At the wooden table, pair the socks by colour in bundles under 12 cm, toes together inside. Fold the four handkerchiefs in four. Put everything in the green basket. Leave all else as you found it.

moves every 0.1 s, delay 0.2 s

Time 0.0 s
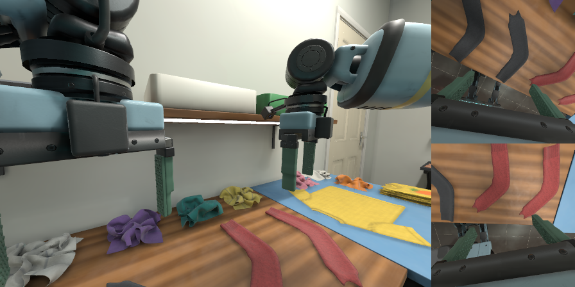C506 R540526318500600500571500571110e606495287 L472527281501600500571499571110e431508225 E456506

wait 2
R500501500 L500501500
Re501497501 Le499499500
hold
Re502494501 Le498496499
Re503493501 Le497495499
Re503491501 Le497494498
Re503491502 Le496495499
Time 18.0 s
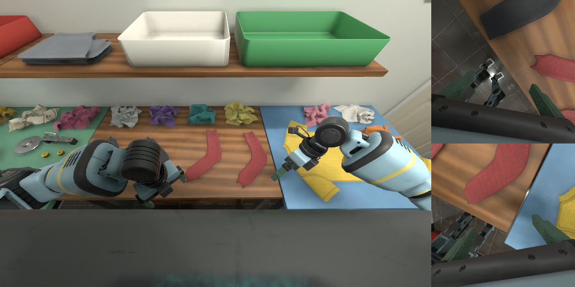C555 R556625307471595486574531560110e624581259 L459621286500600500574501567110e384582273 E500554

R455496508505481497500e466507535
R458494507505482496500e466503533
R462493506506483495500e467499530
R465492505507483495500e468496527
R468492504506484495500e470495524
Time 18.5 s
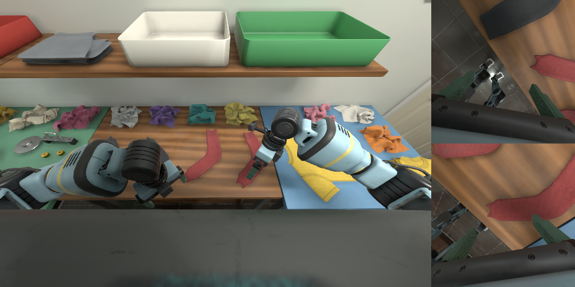C555 R532623311483598487550520584110e605583278 L459621286500600500574501567110e384582273 E500554

R472492504506486495500e472494522
R475492503506488495500e475493518
R479492502505489495500e477493515
R482492502504491496500e481492512
R486495501504493497500
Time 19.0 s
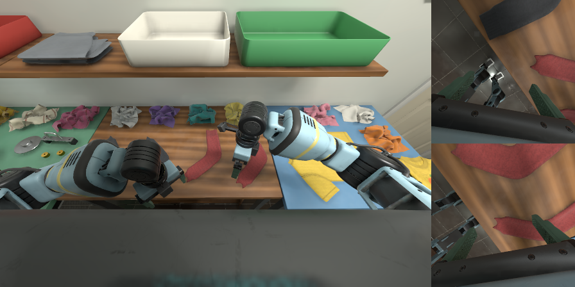C555 R517619313495600495527506596110e590580289 L459621286500600500574500567110e384582273 E500554

R489495501504494498500
R492497500502495498500
R495498501
hold
R500500500501500500500
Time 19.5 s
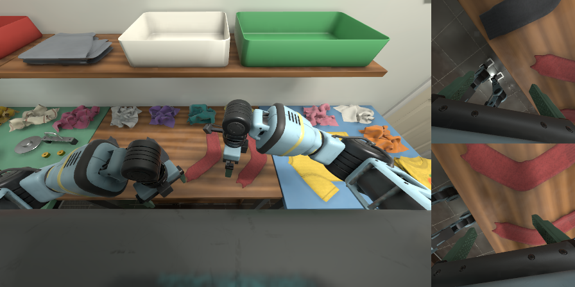C555 R511617314500600500517501599110e584578293 L459622286500600500574501567110e384582273 E500554

hold
hold
hold
B506496500
B517488501
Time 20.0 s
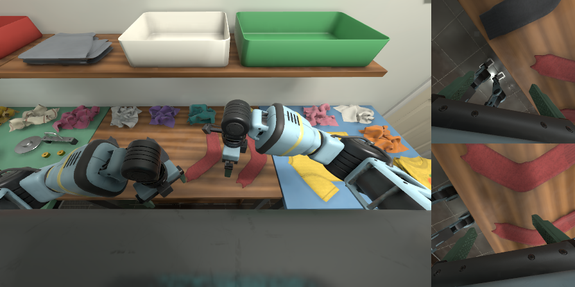C555 R511617314500600501517500599110e584578293 L459622286500600500574500567110e384582273 E500554

R502501502499500500500 L502500502500500500500 B529480502
L503501504 B536476502
B537476502
B529481501
B515490501
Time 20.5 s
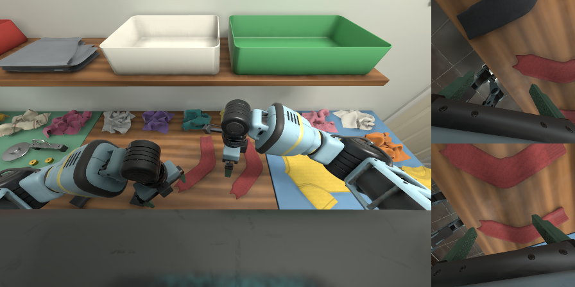C555 R511617314500600500517500599110e583577292 L459622286500600500574500567110e384582273 E500554

hold
hold
hold
hold
hold
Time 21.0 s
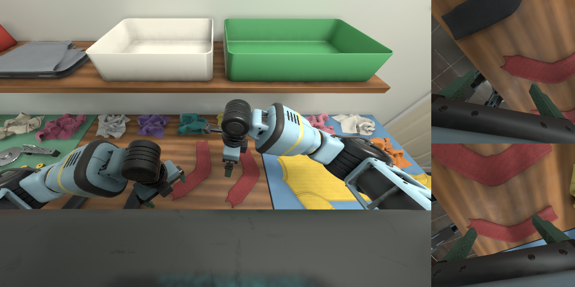C555 R512617314500600500517500599110e584578293 L459622286500600500574500567110e385582274 E500554

hold
hold
R496505503500499500493e498495503 L501503502500500500493
R492511507500497500480e495491506 L502507505500500500480e500497503
R487515512500496500500e489495506 L502510507e500497503
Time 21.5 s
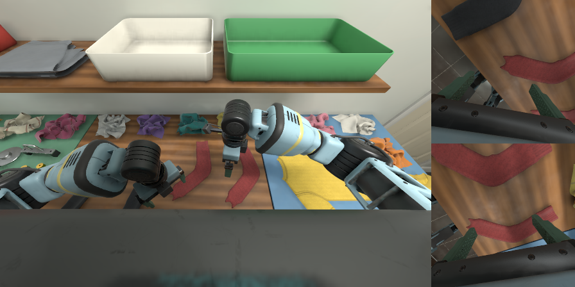C555 R511618314500600500516500599108e583577293 L459622287500600500574500567106e384582274 E500554

R484518515500496500480 L502511509500499500482
R481520517501495500500 L503513509
R480520519501494500483 L503514509500500500483
R480519520500495500500 L503513508
R480517521500496500494 L502513507501500500493
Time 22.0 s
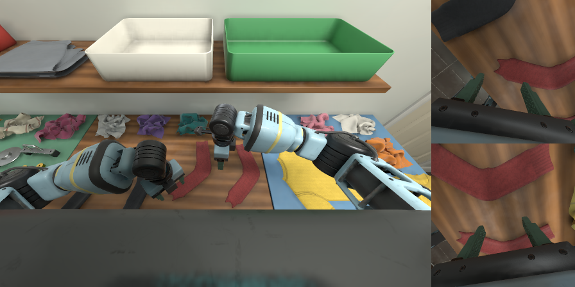C555 R502627322500600500507500600060e574577296 L461629291500600500573500568060e386583274 E500554

R479515522501496500500 L502513506
R479513524501495500494 L502512504500499499495
R480512525501496500500 L501511504
R480511525501497500496 L501511504500500500496
R481509524500497500500 L501510503
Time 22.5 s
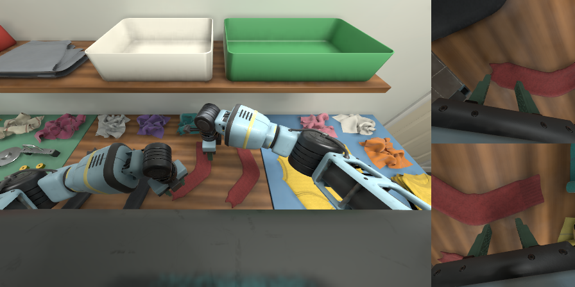C555 R490636335501600500499500600048e557576297 L462635294500600500573500568048e387585273 E500554

R484506522500497501500 L501508502
R487504517 L501506502
R492502511501499500500 L501504501
R496501506
R499500502501500500497 L500500500500500500497
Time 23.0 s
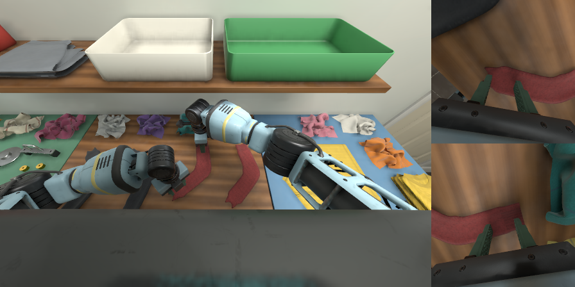C555 R483639345500600500495500600044e540572296 L462640295500600500573500568044e388587273 E500554

R500500500500500500497
R500500500500500500500
hold
hold
hold
R501502500 L500502500
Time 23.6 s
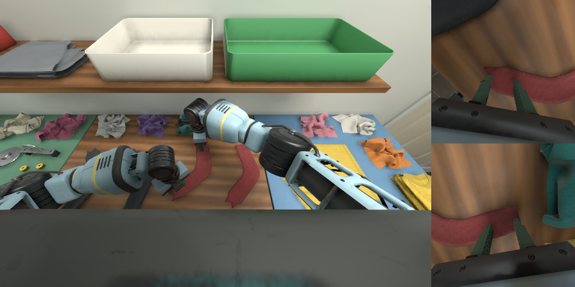C555 R482639346500600500495500600041e539572296 L462640295500600500573500568041e388587273 E500554

R500506500 L500505500
R500508500 L500507499
R500507500 L500507500
R500506500 L500506500
R500505500 L500505500
R500504500 L500504500
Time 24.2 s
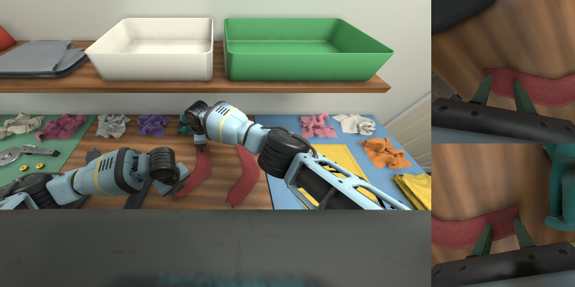C555 R482642346500600500495500600041e538573295 L462642295500600500573500568041e388588272 E500554

R500504500 L500503500
L500504500
hold
L500503500
R500503500
hold
L500502500
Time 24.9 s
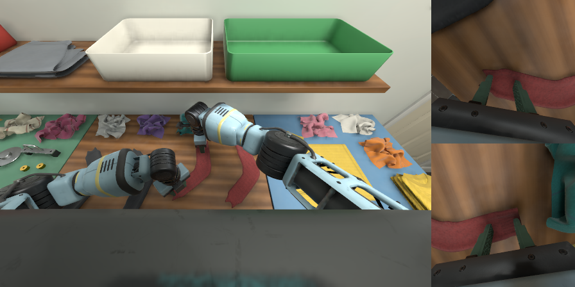C555 R482643346500600500495500600041e537573295 L462643295500600500573500568041e388588272 E500554

hold
hold
hold
L500503500
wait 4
R500503500500500500495 L500502500500500500495
hold
L499503499
L499503499
hold
hold
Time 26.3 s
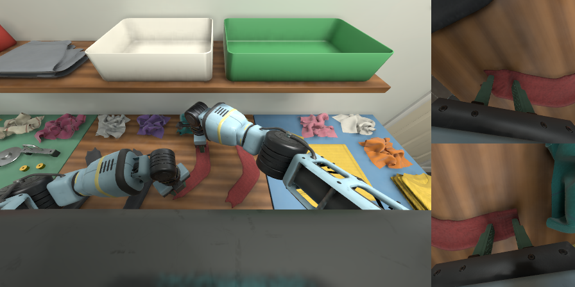C555 R482643346500600500495500600036e537573295 L462643296500600501573499568036e388588272 E500554

hold
hold
R500504500
hold
R500503500
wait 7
R500504500
hold
R500503500 L499504500
hold
L499503499
R500504500
hold
R500503500
hold
hold
hold
hold
R500504500
hold
hold
R500503500
hold
hold
hold
R500504500
hold
hold
R500503500
hold
hold
hold
R500504500
hold
hold
R500503500
hold
hold
R500504500500501500494 L499504499499500500493
hold
R500503500500500500494 L499503499
hold
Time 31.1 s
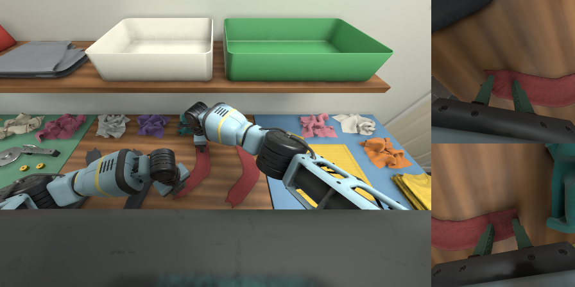C555 R482643346500600500495500600030e537573295 L462643296501600501573499568030e388588272 E500554

R501504500500500500493 L499503500500500501494
hold
hold
hold
R501503500500500500494 L499504499499500500494
hold
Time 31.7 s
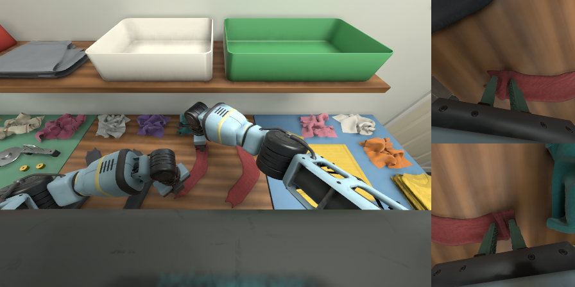C555 R482643346500600501495500600024e537574295 L462643296500600501573499568024e388588272 E500554

R501504501 L499503499
hold
R501504500500500500493 L499503499499500501493
hold
L499504499
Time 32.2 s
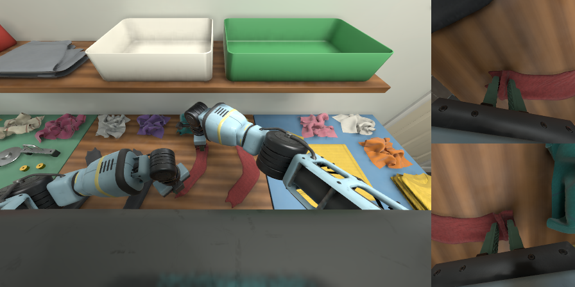C555 R482643346500600501495499600013e538574295 L462643296501600501573499568013e388588272 E500554

R501503500
R501503501499501500496 L499503499500500500496
R501504501
hold
hold
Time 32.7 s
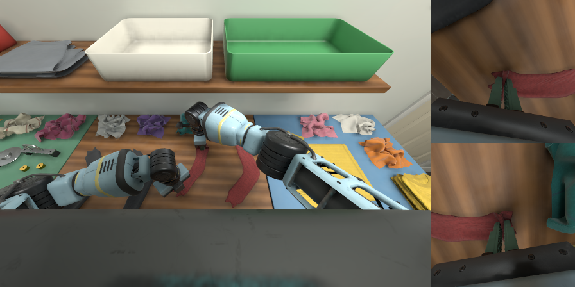C555 R482643346500600500495500600007e537573295 L462643296501600501573499568007e388588272 E500554

R501503500500500499495 L499504499499500501495
hold
R501504500500500500500
L499503499
hold
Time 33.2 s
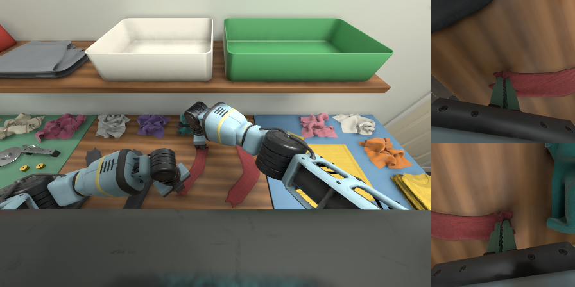C555 R482643346500600500495500600003e537573295 L462643296500600501573499568003e388588272 E500554

hold
hold
R501503500
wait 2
R502497497503500500500 L500496497501500500500
R503491494507500500500 L501488495502499500500
R505484491511500500500 L504480494503499500500
R507480488513499500500 L507476493504499500500
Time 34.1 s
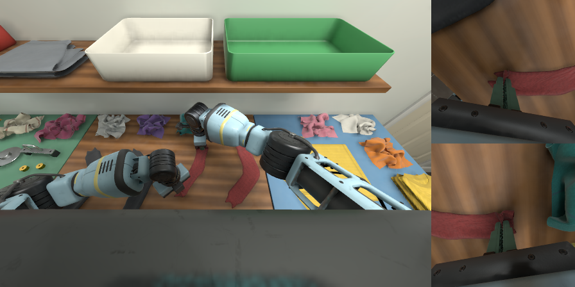C555 R483641344500600506495494600003e543575295 L463641294500600502573498569003e388588272 E500554

R510482488511498500500 L511479492505499500500
R514486490509498500500 L515483493505499500500
R519490492508499499500 L521488493504499500500
R524492492507498499500 L528490493504498500500e527506515
R529493493505497499500 L533492493504497500500e532499522
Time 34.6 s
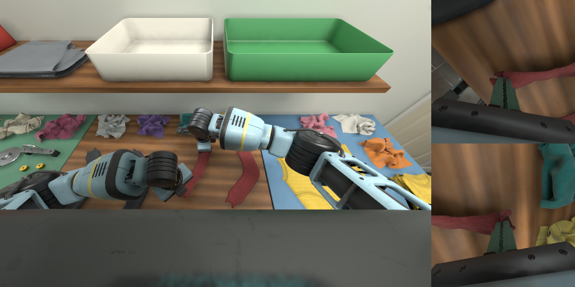C555 R489632339500597526492474596003e561576297 L470630290500599511571492570003e394589276 E500554

R532494494504498499500 L535494495503497500500e535498522
R532496495504498499500 L537496496502497500500e538503516
R531498496503497499500 L537497496502498499500e539507510
R530499498 L535499498501498499500e536507507
R530500500500498499500 L533501499500497499500e534506506
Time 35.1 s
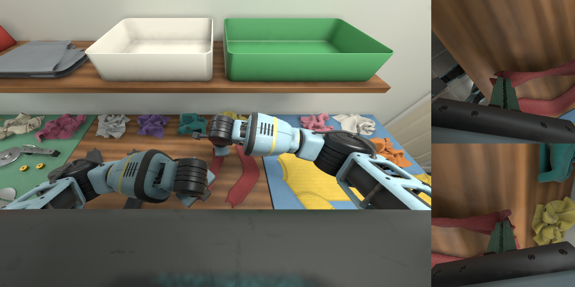C555 R506629336500594534487466593003e580575295 L489627288500599517568488573003e414591285 E500554

R528500501 L532500501500497499500e533503504
R528501501499498499500 L532500501500497499500e532502503
R528501501 L532501501500497499500
R527502501499498500500 L532503502500497499500
R525502502 L529503503
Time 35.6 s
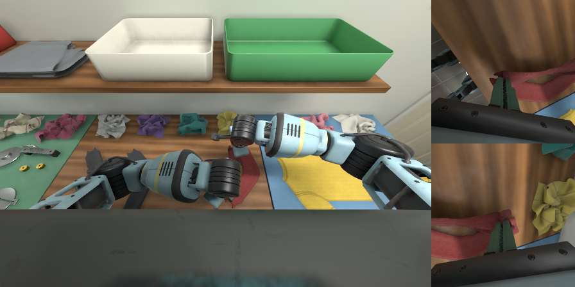C555 R522629336500594534484467593003e594573291 L507627288500599516563487576003e432592287 E500554

R522502503500499499500 L525503503501498499500
R517502503 L519503502
R511501502499499500500 L513502502500499500500
R505501501 L506501501
R501500500500500500500
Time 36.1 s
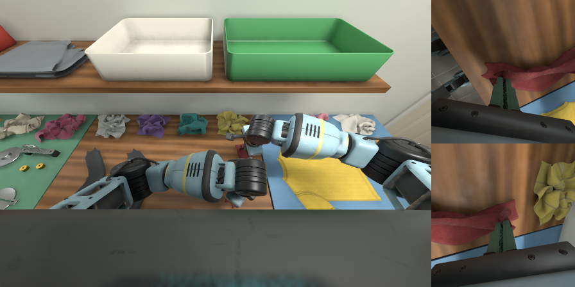C555 R533630337500594533481468593003e602571287 L519628289500599517561487578003e444593286 E500554

R500500500 L500500500
hold
hold
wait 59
R501495500503500500500e503495500 L501495500502500500500
R502489500506500500500 L502490499504500500500
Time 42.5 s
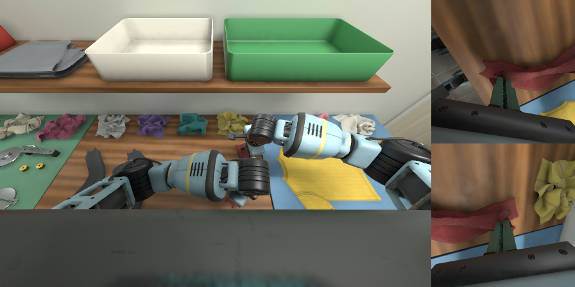C555 R533630337500595533481468593003e603571287 L520628289500599517561487578003e445593286 E500554

R504484499508500500500 L504484498506501500500
R506481499510500500500 L506482499507502501500e510489507
R508481499510500500500 L508482499507502501500
R510484499509500500500 L510484499506503501500
R512489500506500500500 L512488500505503501500
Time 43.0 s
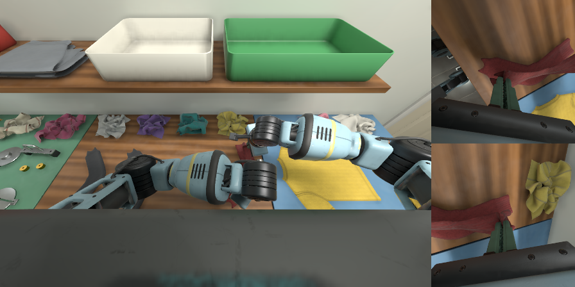C555 R535622337500589545482456588003e608568285 L522621289500597526562480576003e449588289 E500554

R514493501504500500500 L514493501504503501500
R517495501503500500500 L517496501502503500500
R519496501502500500500 L519497501502503500500
R520498500 L520497500502503501500
R519499500501500500500 L518498500
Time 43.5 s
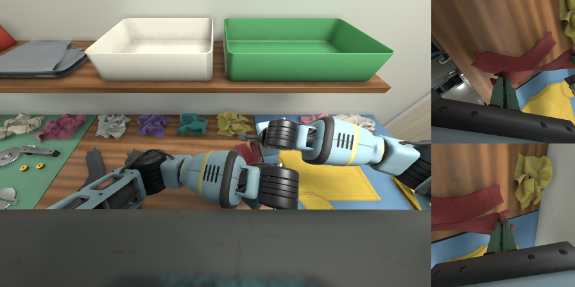C555 R543617337500585553482447583003e615566279 L530617289500594533566475570003e458585289 E500554

R514499500 L515499500500501500500e512493499
R510499500 L510499501500501500500
L505499500500501500500
hold
R500500500 L500501500
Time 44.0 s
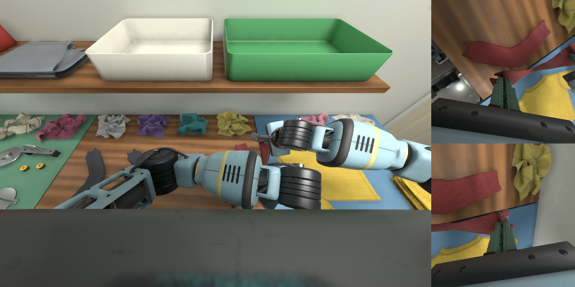C555 R551617337500584554482447582003e621564275 L537616289500594534569475568003e464582288 E500554

hold
hold
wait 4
R499503500499500500500 L499503500499500500500
R497507501497499499500 L497506500498500500500
R495510501495499499500 L495510501497499500500
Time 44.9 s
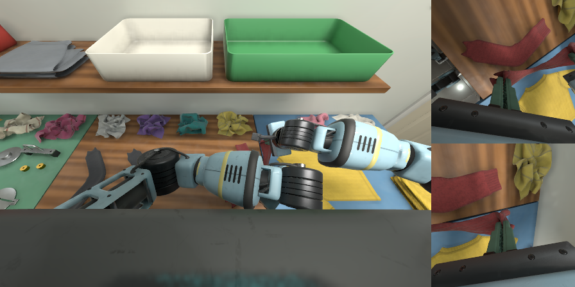C555 R551617337500584554482447583003e620565275 L538616289500594534569475568003e464582288 E500554

R494512501495500500500 L494512501496499499500
R493514501494500500500 L493513501496498499500
R492514501493500500500 L492514502495498499500
R491513501492500500500 L491514502495498500500
R490513501492500500500 L490513503495498500500
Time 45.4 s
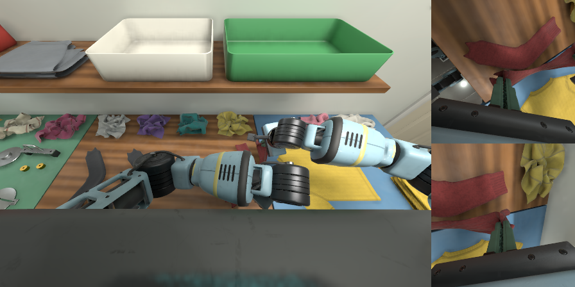C555 R548623338500589545481455587003e616567279 L534622289500596527567480571003e459587287 E500554

R488512502493500500500 L490512503495498499500
R488511502492500500500e485501512 L489512503495498499500
R488511502492500500500 L489512503495498499500
R489511502493500500500 L489512503495498500500
R489512502492500500500 L489512502496498500500e489504500
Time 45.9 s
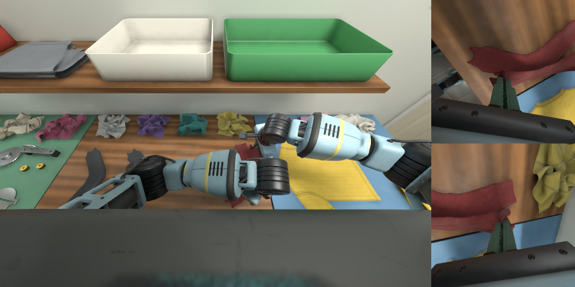C555 R542630338500595531481469593003e608568285 L529629291500598518565486575003e452591286 E500554

R489512502492500500500 L490513502496498500500e488503500
R489512501493500500500 L490513502496498500500
R489512501493500500500 L490512502496498500500
R490511501493500500500 L491512501497499500500
R491509501494500500500 L492510501497499500500
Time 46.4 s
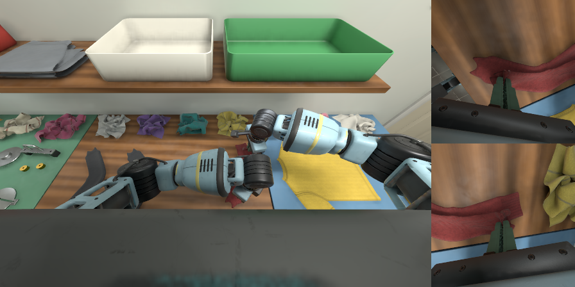C555 R536637339500598518481483597003e599571289 L523636292500600510562493578003e446593286 E500554

R494507500496500500500 L494508500
R496505500497500500500 L496505500499499500500
R498503500 L498503500
hold
hold
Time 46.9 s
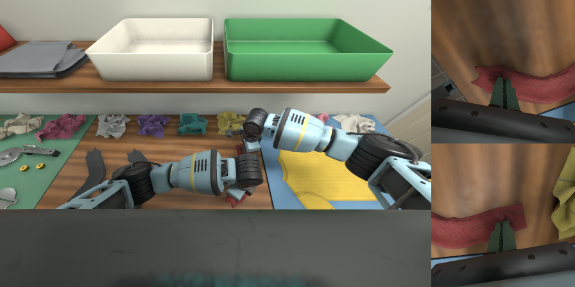C555 R532641340500600509480491598003e594573291 L520641293500600506560495580003e443595285 E500554

hold
R500500500500500500537 L500500500500500500537
hold
hold
hold
hold
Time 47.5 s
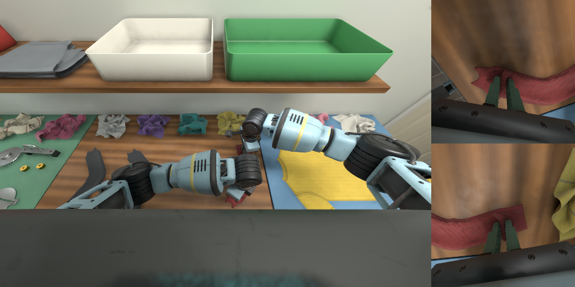C555 R532641340500600509481491598026e594573291 L520641293500600506560495580029e443595285 E500554

hold
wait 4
R500497501500500500503 L499495499499500500503
R500493502500500500506 L498491497497500500506
R500491503 L498490497497500500500
R500492503500501500504 L498490497497500500504
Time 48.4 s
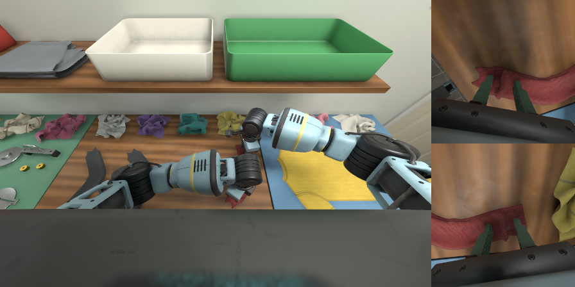C555 R532640340500600509481491598046e594572291 L519639292500600505560496580046e443595285 E500554

R500492503 L499490497
R499492503 L499491497498500500500
R499495501 L499494498
hold
R501500500
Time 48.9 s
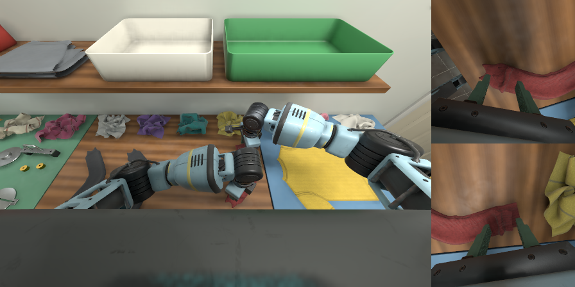C555 R531636341500600509481491598050e594571292 L519634291500600500560500580050e443594285 E500554

hold
R500500500 L499499500
R500499497501501500500 L495495500500501500500
R501498494502502501504 L489489501500502499500e489494506
R501497490503503501500 L482484501500502500500e481485514
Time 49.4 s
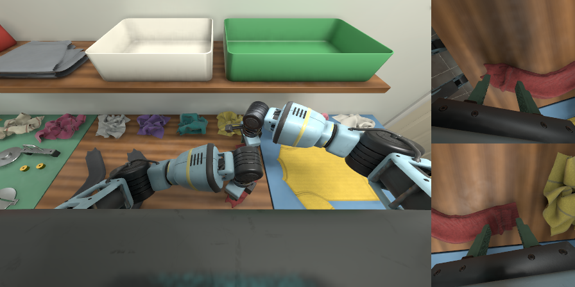C555 R532635341500600509482491598050e594571292 L518634290500600500561500580050e442594286 E500554

R501496487503505501506 L477482502500503500500e476478517
R501496483502507501500 L472485502500503500500e471478514
R500496481501508501508 L469489501499503500497e468479511
R499497477499510501500 L467492501499503500497e466485506
R498496474498512501500 L466494501e465491500
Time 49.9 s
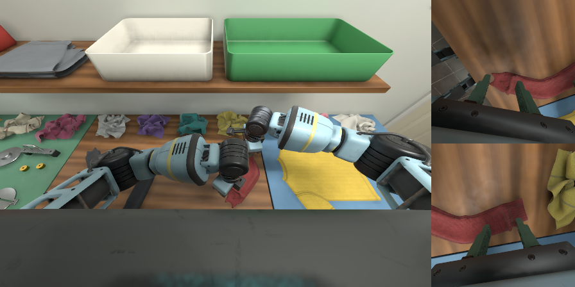C555 R532634334500599514491486599052e600572289 L506626291501600500565499576050e427584293 E500554

R497496472497513501500 L464495501500502500500
R497496472497513502503 L463496501
R496497471497514502500e505503496 L463497501499502501500
R495498471497515501500 L462497501499503501497
R495498472497514501500 L462497501500502500500
